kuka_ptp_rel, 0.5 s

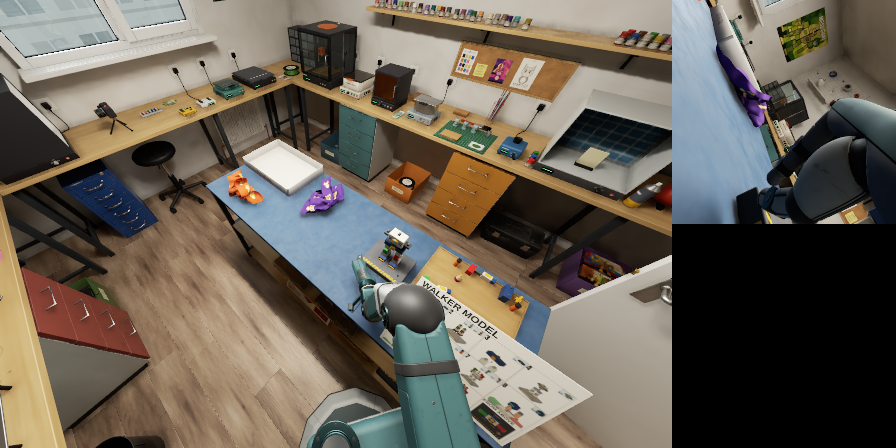R joints -82 72 96 -63 -23, 154 654 857, 32 58 -75, -20 81 55, 0, tips 16 33 124, 17 53 126, 6 44 74. Torso joints 743. Base. Head 77 52. Camera -43 247 1688, 14 60 -79, 98 -22 0

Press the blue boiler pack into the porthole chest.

PTP_REL {A1 0.29, A2 5.79, A3 -7.09, A4 1.26, A5 0.02}
SET_thumb({thumb_x 0.2, thumb_y 7.0, thumb_z 0.1})
